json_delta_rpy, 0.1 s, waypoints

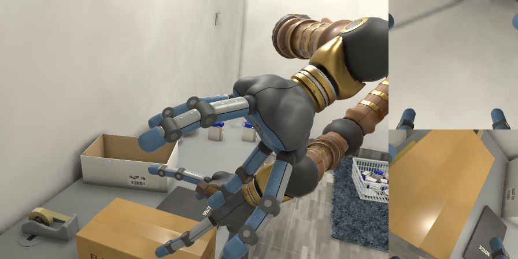R 649 395 181, 79 1 -62, 1 -100 0, 193, tips 0 -107 179, 135 0 166, -1 106 179, -143 0 159. L 550 604 438, 65 50 -57, -14 -66 -74, 195, tips 0 110 179, 110 0 179, 0 -110 179, -110 0 179. Camera 409 954 669, 34 -85 -40, -92 -38 3

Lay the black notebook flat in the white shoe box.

{"right": {"position": {"x": 3.4, "y": -44.3, "z": 53.4}, "rotation": {"roll": -0.3, "pitch": -0.3, "yaw": -0.2}, "grip": 1.00, "thumb": {"thumb_x": 0.0, "thumb_y": -3.0, "thumb_z": 0.0}, "index": {"index_x": 9.7, "index_y": 0.0, "index_z": -7.2}, "middle": {"middle_x": 0.7, "middle_y": 3.7, "middle_z": 0.1}, "ring": {"ring_x": -1.7, "ring_y": 0.0, "ring_z": -1.3}}, "left": {"position": {"x": 0.7, "y": 0.4, "z": -0.5}, "rotation": {"roll": -0.4, "pitch": 0.3, "yaw": -0.4}, "middle": {"middle_x": 0.0, "middle_y": -0.1, "middle_z": 0.0}}}
